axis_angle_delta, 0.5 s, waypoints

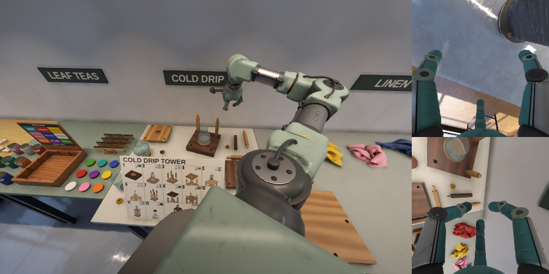R 318 -672 327, 23 -39 -89, 2 -92 40, 37, tips 0 -27 146, 23 13 146, -23 13 147. L 96 538 373, 0 0 -100, 0 -100 0, 142, tips 0 82 147, 71 -41 147, -71 -41 147. Base. Head -57 43. Camera 69 -70 697, 40 -61 -69, -84 -55 0

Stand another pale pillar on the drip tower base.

right position: -10.5 0.2 -1.6; rotation: 0.72 -0.43 -0.55 44.0; thumb: 0.0 0.0 0.0; index: 0.0 0.0 0.0; middle: 0.0 0.0 0.0
left position: 0.0 0.0 0.0; rotation: -0.99 0.12 0.07 0.1
